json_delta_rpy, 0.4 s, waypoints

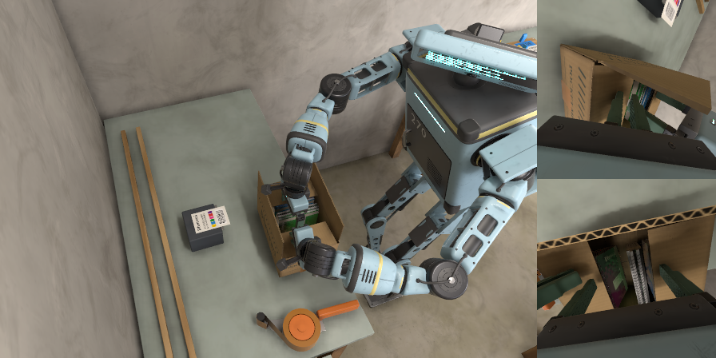R 560 58 145, 0 -1 -100, 3 -100 1, 110. L 581 145 143, 2 -71 -70, 1 -70 71, 13. Base. Camera 857 687 1211, -20 -58 -79, -96 29 3

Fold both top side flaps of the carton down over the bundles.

{"right": {"position": {"x": 0.9, "y": 1.3, "z": -5.1}, "rotation": {"roll": 0.4, "pitch": 0.0, "yaw": 0.0}}, "left": {"position": {"x": -10.1, "y": 40.4, "z": 44.1}, "rotation": {"roll": -4.5, "pitch": -13.2, "yaw": -11.2}, "grip": 0.50}, "base": {"forward": 0.0, "left": 0.1, "turn_left": 0.0}}
